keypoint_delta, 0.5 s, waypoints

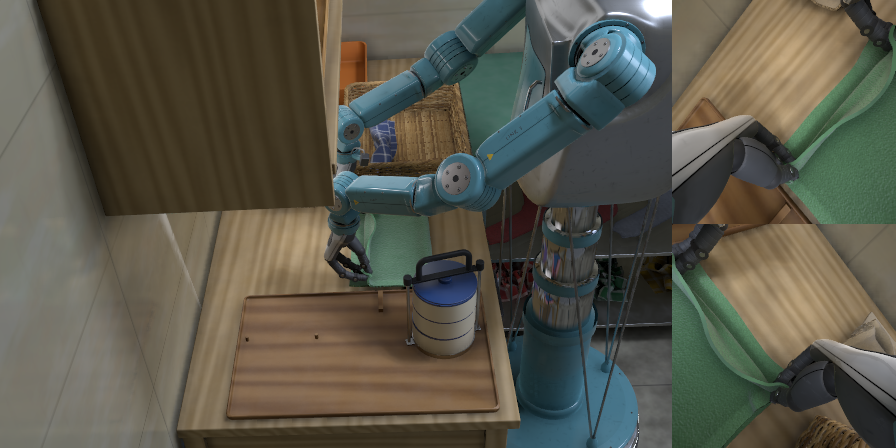R -26 1191 1533, 57 82 7, -81 57 -10, 0, tips 15 39 125, 21 53 126, 4 50 124. L -31 1191 1305, 57 82 -9, 81 -57 -13, 0, tips 16 -38 125, 21 -52 126, 3 -49 125. Base. Camera 1221, -5 63 78, 100 7 0

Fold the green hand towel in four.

R500495501487513499453523495t500492499i500510499m500511501 L501495498486513501452523507t500506499i500490499m503486500 B500500500
